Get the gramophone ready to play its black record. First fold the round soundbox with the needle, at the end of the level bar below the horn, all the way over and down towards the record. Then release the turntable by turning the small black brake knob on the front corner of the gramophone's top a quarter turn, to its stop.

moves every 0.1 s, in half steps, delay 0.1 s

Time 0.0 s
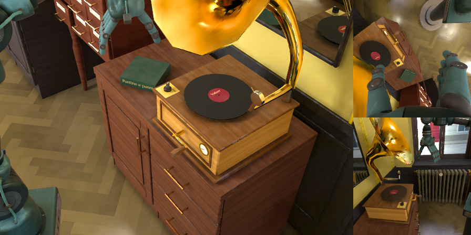C544 R468648485500600500401500485126t500424645i535574647m512574647r488574647l465574647

hold
Ri500503499l500503499
Ri500511495l500511495
Ri500517491l500517491
Ri500521487l500521487
Ri500517489l500517489
Ri500512492l500512492
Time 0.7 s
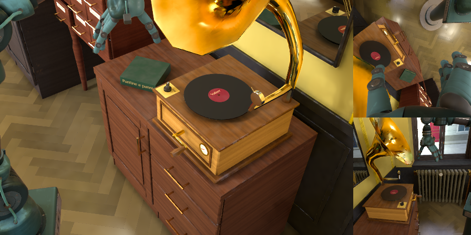C544 R468648485500600500401500485126t500424645i535595635m512574647r488574647l465595635

Ri500508494l500508494
hold
hold
R506508499502506497500t500504500m500496500r500496500
R517522496507516493500t500507500m500493500r500493500
R530542493515530488500t500510500m500490500r500490500
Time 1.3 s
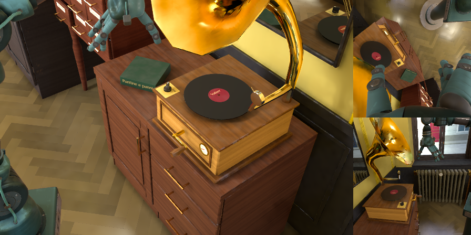C544 R469649485501600501401501487126t500426645i535602629m512571647r488571647l465602629

R544558490520544484500t500511500m500490500r500490500
R554568487527556484500t500510499m500490499r500490499
R560570484531562485500t500508499m500489499r500489499
R562566481535564487500t500506500m500489500r500489500
R565564480536564488500t500506499m500495500r500495500
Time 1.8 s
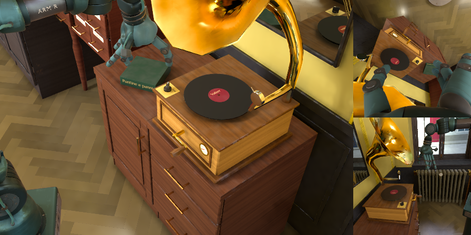C544 R483666482519596519408511537096t500439645i535603629m512553646r488553646l465603629

R565558480537562491500t500507499m500495500r500495500
R565554480539562494500t500508499m500496500r500496500
R562550481542562498500t500505500m500499500r500499500
R560546481542560501500t500505501i500499501m500493500r500493500l500499501
R560542484546558503500t500499500i500500499m500498500r500498500l500500499
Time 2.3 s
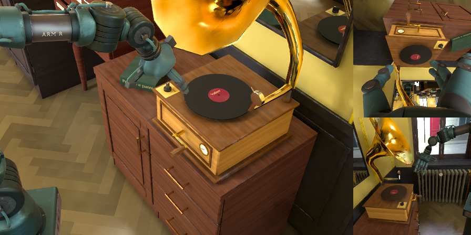C544 R498678478536587534437496577084t500446644i535603629m512549647r488549647l465603629

R560540484546556506500t500502500
R557538485548556507500t500503500i500501499m500499500r500499500l500501499
R555536485548554510500t500512500i500499500m500492500r500492500l500499500
R554532487552550512500t500502500i500503497m500501500r500501500l500503497
R554530487553548513500t500502500i500504496l500504496
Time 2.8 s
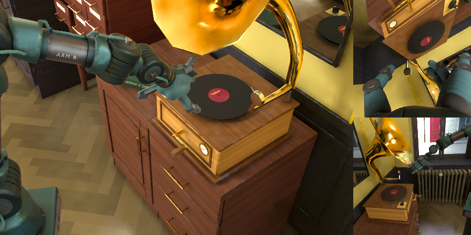C544 R514688474551572547485454587072t500452645i535598633m512542647r488542647l465598633

R551530490555546514500i500502498l500502498
R549526491554544516500i500502498l500502498
R548524493557542518500i500502498l500502498
R547524494560540517500i500503498l500503498
R545524496560538517500
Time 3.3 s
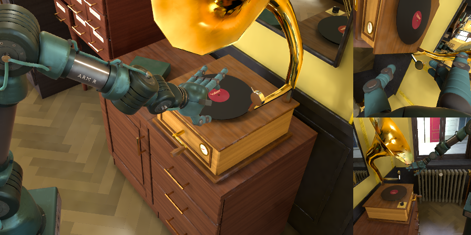C544 R526694472561557556520421558077t500451645i535597634m512547647r488547647l465597634

R544520498562534519500i500504497l500504497
R543518499562532519500i500504496l500504496
R542518501564530520500
R540516504564526520500i500503497l500503497
R539514506566524519500i500502498l500502498
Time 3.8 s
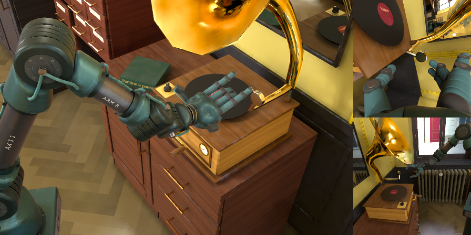C544 R538699472571533562546411495077t500451645i535599632m512547647r488547647l465599632

R538512508569522518500
R537512509567520517500
R535510513566518516500
R532508516562514514500i500503498l500503498
R525506516553510510500
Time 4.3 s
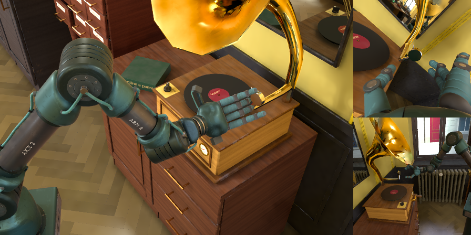C544 R546701475578511562553435445077t500451645i535598633m512547647r488547647l465598633

R518504512538508508500i500504496l500504496
R509500508523504505500i500503497l500503497
R505500503511502502500
R502500501
hold
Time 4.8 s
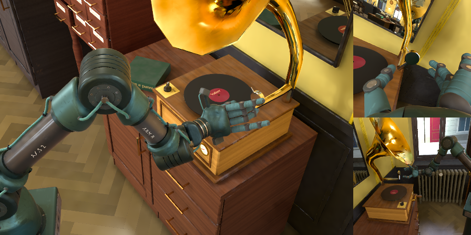C544 R550701477580500559553453429077t500451645i535602629m512547647r488547647l465602629

hold
R512500510t500502499m500498500r500498500
R526500522t500505499m500494500r500494500
R539502532t500508500m500491500r500491500
R543502533t500510500m500489500r500489500
R540502531t500510500m500488500r500488500
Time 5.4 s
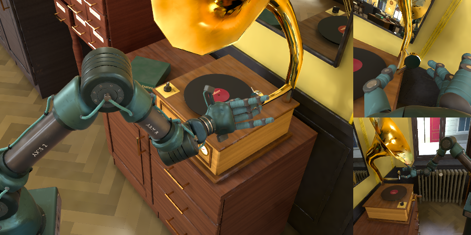C544 R554701480580500560553453429069t500454644i535602629m512542646r488542646l465602629

R531500525t500511500m500488500r500488500
R517498514t500511500m500489500r500489500
Rt500511500m500495500r500495500
R500500500t500505500m500501500r500501500
Rt500501500m500499500r500499500
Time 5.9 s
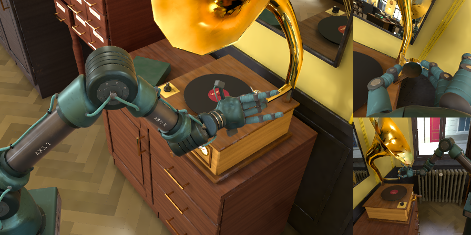C544 R561701485580500560553453429043t500467645i535602629m512528647r488528647l465602629

Rt500503499i500498502m500495499r500494499l500498502
Rt500506498i500494505m500491498r500491498l500494505
R498500503496500495500t500508498m500491498r500491498
R496500507491498487500i500494505l500494505
R493498510486496481500t500508498i500494505l500494505
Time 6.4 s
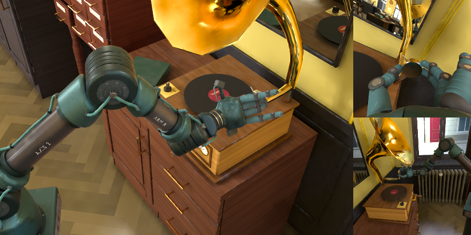C544 R560701486580499560552451430041t500468644i535597633m512527646r488527646l465597633

R490498512480494475500i500493505l500493505
R487500516475492472500i500493505l500493505
R487500516474492471500i500493504l500493504
R486502517475492469500i500493504m500492498l500493504
R486502517475490469500
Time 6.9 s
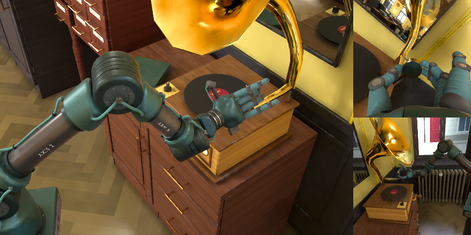C544 R558700489577494564543431442041t500468644i535589640m512527647r488527646l465589640

R487504516474490471500i500494503l500494503
R489504514472488473500
R490506515472488473500i500495502l500495502
R490508515472488473500i500496502l500496502
R489508514472488473500
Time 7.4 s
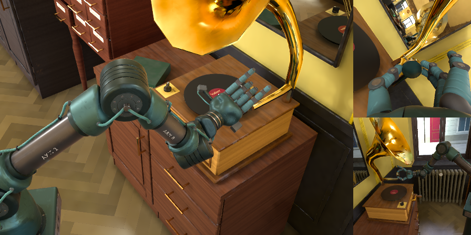C544 R555701493569492572527411464041t500468644i535581644m512527647r488527646l465581644

R489510514471488474500
R491510513470488476500
R491512513469488475500
R491512513469488475500
R492514512469488478500
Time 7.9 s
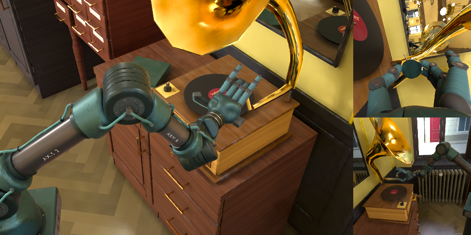C544 R552704498560497580505400493041t500468644i535578645m512527647r488527646l465578645

R493514510469488478500
R493514510466486478500
R493516510468488479500
R495516508467488481500
R495516508467488481500
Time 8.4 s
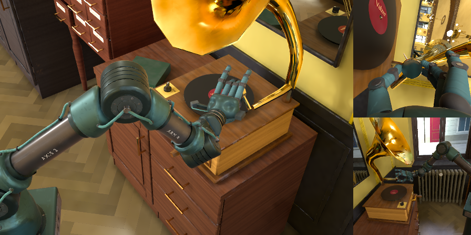C544 R550708500552508585487402517041t500468644i535578645m512527647r488527646l465578645

R496516507465488480500
R496518507464490482500
R497518505464490482500
R498518503465490484500
R498518503465490484500
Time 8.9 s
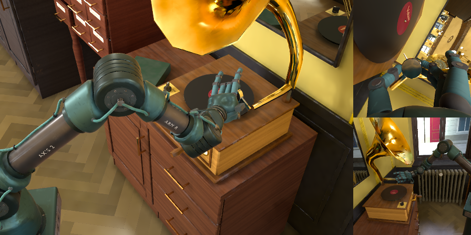C544 R549712502547525585468415543041t500468644i535578645m512527647r488526646l465578645

R499516502465492484500
R500516500465492484500
R502516501468494487500
R502514501472494489500
R501510498478496493500
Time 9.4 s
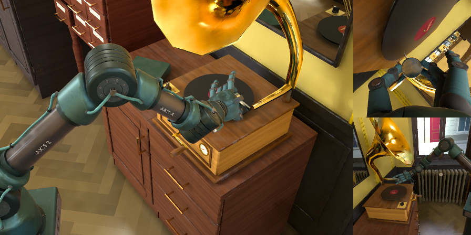C544 R548717503546542578454436562041t500468644i535578645m512527647r488526646l465578645

R501508498484498495500
R501504498491500496500
hold
R500500500497500501500
hold
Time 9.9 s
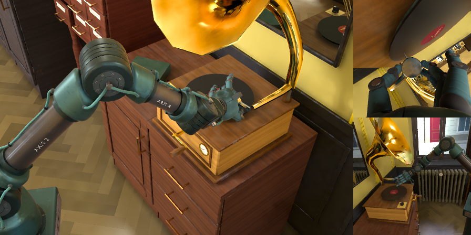C544 R549719503547549573450447568041t500468644i535578645m512527647r488526646l465578645

hold
R499498497t500505499m500495499r500497500
R496498495t500501500m500499500r500499500
R488498490t500499500m500501500r500501500
R476496485
R460492477t500499500m500501500r500501500
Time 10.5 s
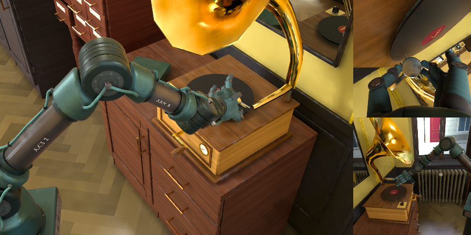C544 R548719502547550573450447568043t500467644i535578645m512528647r488527646l465578645

R445490474499502502500t500498500m500502500r500502500
R421486478494506506500t500495500i500510495m500507500r500506500l500510495
R400486493486510510500t500492500i500515491m500510500r500510500l500515491
R388486518479516515500t500490500i500515491m500511500r500511501l500515491
R392492538475520517500t500493500i500513491l500513491
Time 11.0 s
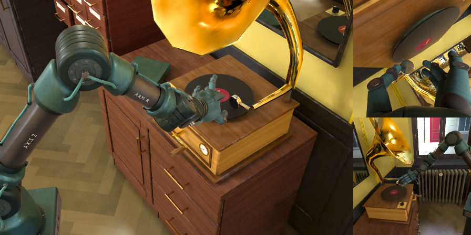C544 R531716497548554569454448572051t500464644i535586642m512533647r488532646l465586642

R400494555471522519500i500511492r500505500l500511492
R410496561471524519500i500508494l500508494
R422498566471524519500i500505496l500505496
R429500569471524519500i500502498l500502498
R439502572471524519500
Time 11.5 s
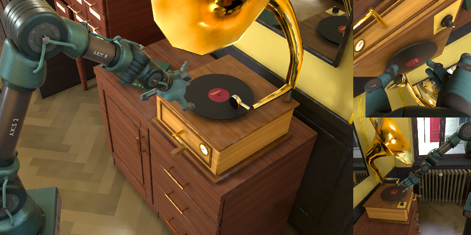C544 R507716509548575545476461589065t500457644i535602630m512541647r488540646l465602630

R444506571471524519500
R452508571471524519500i500503497l500503497
R456508572471524519500
R463510569473522520500
R469512563474520519500
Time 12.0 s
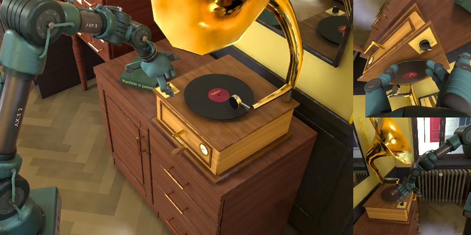C544 R494717526540590515501483599065t500457644i535600632m512541647r488541646l465600631

R478510548480516513500
R487508532486512510500
R495504516
hold
hold
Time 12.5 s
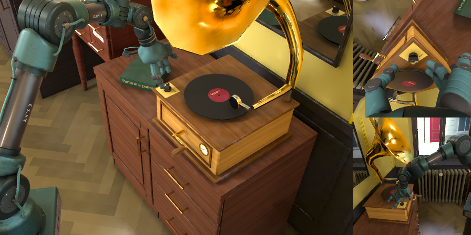C544 R488719537530595496515500599065t500457644i535600631m512541647r488541646l465600631

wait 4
R501500498
hold
hold
hold
R503512499t500504500i500502498m500497500r500496500l500502498
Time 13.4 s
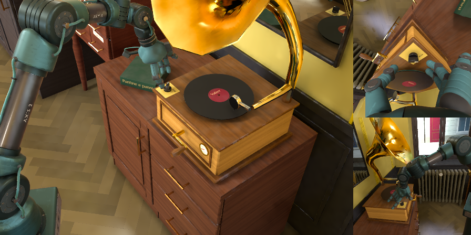C544 R489719537531595496515499599065t500457644i535600631m512541647r488541646l465600631

R507524500t500507500m500493500r500493500
R510534499t500510500m500490500r500490500
R511534502t500512500m500488500r500489500
R510534499t500512500m500488500r500488500
R510528499t500512500m500488500r500488500
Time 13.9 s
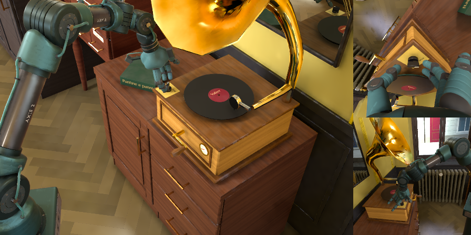C544 R490726537530595496515500599046t500466644i535600632m512530647r488530647l465600632

R506518499t500512500m500488500r500488500
Rt500512500m500494500r500495500
Rt500505500m500499500r500501500
Rt500506500m500500499r500501500
Rt500504499i500502498m500493498r500494499l500502498
R500500500500504500500t500509496i500499501m500488496r500488497l500499501
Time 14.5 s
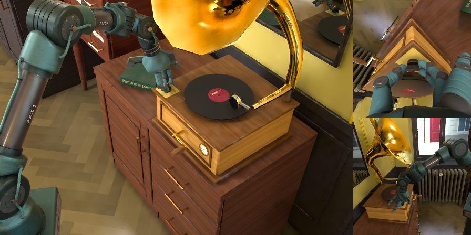C544 R491729537531595496515499599025t500479645i535600632m512522647r488522647l465600632

R500500500500512500500t500513494i500496503m500484495r500485495l500496503
R500500500504520500500i500494505m500486496r500487496l500494505
R500500500506528502500t500514495i500493505m500486496l500493505
R500500500509534501500i500493505r500488496l500493505
R500500500509538501500t500513495
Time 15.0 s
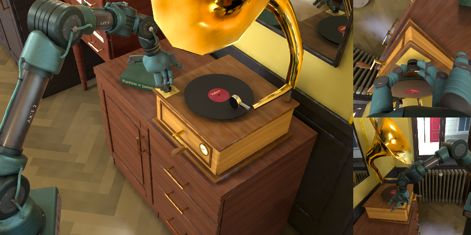C544 R491729537530595495527497596021t500480644i535594636m512519647r488519646l465594636

R500500500509540501500i500495503l500494503
R499500502507540500500
R499500502508540498500i500496502l500495503
R499500502508540498500i500496502l500494503
R499500502510540499500i500496502l500494503
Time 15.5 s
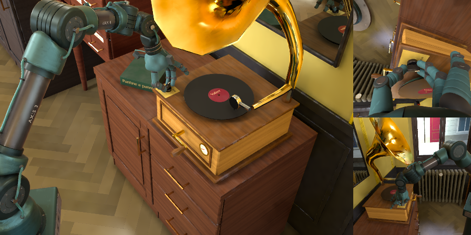C544 R491729537527596492557491581020t500481643i535586641m512519647r488519646l465586641

R499500502508538498500i500495502l500496502
R499500502508538498500i500496502l500496502
R499500502508538498500i500496502
R501500503508540498500
R501500503508540498500
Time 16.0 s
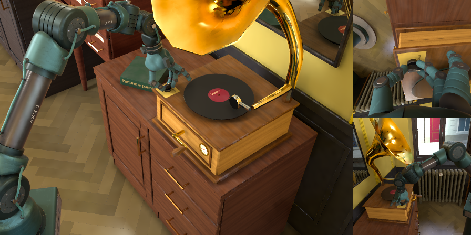C544 R491729537524596490581485556019t500481643i535580644m512517647r488519647l465579645

R501500503507540497500
R502500501507540497500
R502500501507538497500
R502500501507538497500
R500500500507540497500
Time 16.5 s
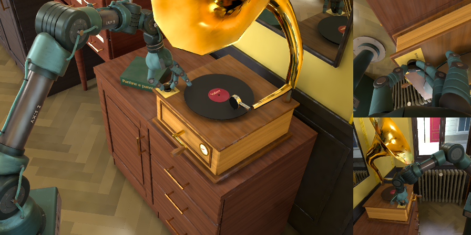C544 R491729537522597487595482524018t500482643i535579645m512517647r488519646l465578645

R501500498507540497500
R501500498505538496500
R501500498505538496500
R501500498505532496500
R502498497502524497500
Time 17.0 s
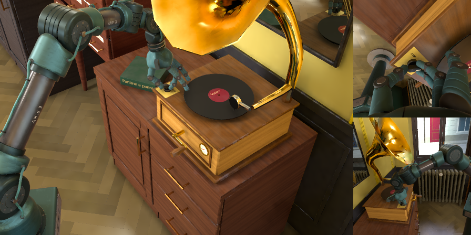C544 R491729537519597485597480490017t500482642i535579645m512517647r488517646l465578645

R500498496501516498500i500499500m500487495r500492498
hold
hold
hold
Rt500505498m500494497r500497499
R502494494t500499500m500499500r500501500
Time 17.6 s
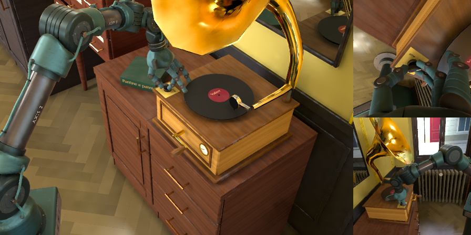C544 R491729538517597485596479479015t500483642i535578645m512517647r488515646l465578645

R502486494m500501500
R500476493m500501500r500501500
R494462491499502497500t500499500m500502500r500501500
R483444486m500502499r500502500
R459436476t500495500i500502499m500506498r500506500l500502499
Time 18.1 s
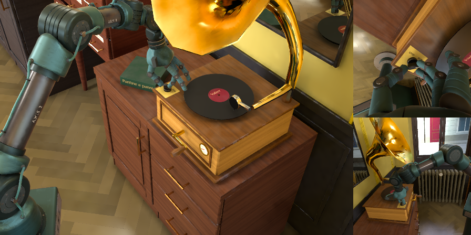C544 R490726538518597485596479479019t500481643i535578645m512520648r488516646l465578645

R434440469t500490501i500512494m500510498r500510500l500513493
R422452466t500486501i500517491m500512499r500513500l500515491
R425458466t500484501i500516490m500512500r500514501l500515491
R439470473t500484501i500512491m500511500r500513501l500513491
R456480479t500484500i500508493m500511500r500513500l500510492
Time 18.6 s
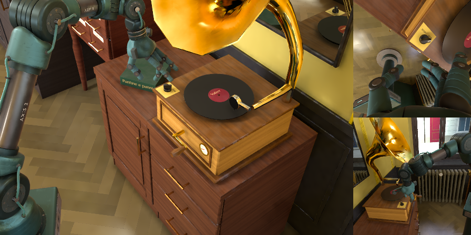C544 R474712529519597485595478478045t500468644i535595636m512532646r488531646l465594636

R478492490t500488500i500509492m500509500r500510500
Rt500493500l500503497
R500500500i500507494l500503498
Ri500504496l500502498
Ri500504497l500504496
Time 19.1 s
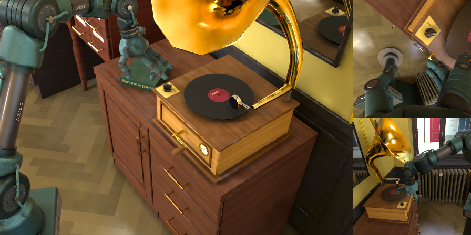C544 R470710528519597484595478478068t500456644i535601631m512542647r488542647l465599632

Rt500499500i500501499
hold
R499500502
hold
hold
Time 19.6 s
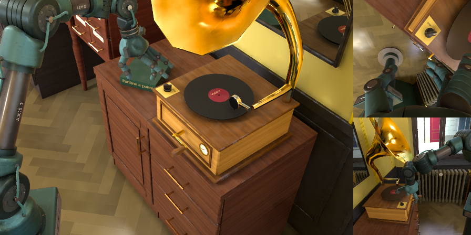C544 R470710528518597484595478478069t500456644i535603629m512542647r488543647l465602629

hold
hold
hold
hold
hold
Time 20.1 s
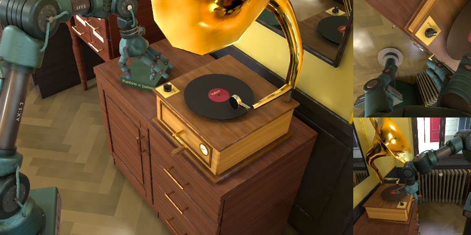C544 R470710528518597484595478478069t500456644i535603629m512542647r488543647l465603629

hold
hold
hold
hold
hold
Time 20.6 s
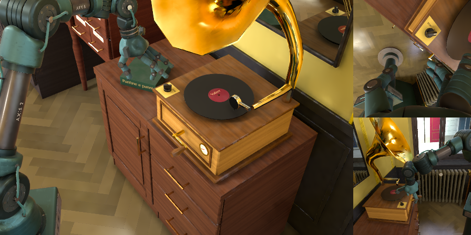C544 R470710528518597484595478478069t500456644i535603629m512542647r488543647l465603629

done
